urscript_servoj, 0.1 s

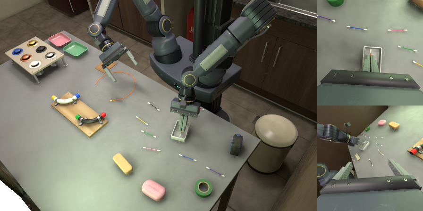R joints -8 19 -5 109 52 56 95, 431 -26 165, 7 86 -50, 85 -31 -43, 110. L joints 49 13 48 128 106 -38 78, 413 306 37, 39 19 -90, 45 -89 0, 1. Torso joints 397. Camera 874 746 901, -41 -52 -75, -73 68 -7
servoj([-0.1465, 0.3306, -0.0830, 1.9098, 0.9072, 0.9845, 1.6612]) # right
rq_move(0) # right
servoj([0.8561, 0.2222, 0.8347, 2.2379, 1.8490, -0.6695, 1.3555]) # left
rq_move(252) # left
set_torso([0.397])

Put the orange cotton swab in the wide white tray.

servoj([0.8358, 0.2656, 0.8055, 2.2516, 1.7593, -0.6684, 1.4341]) # left
rq_move(255) # left
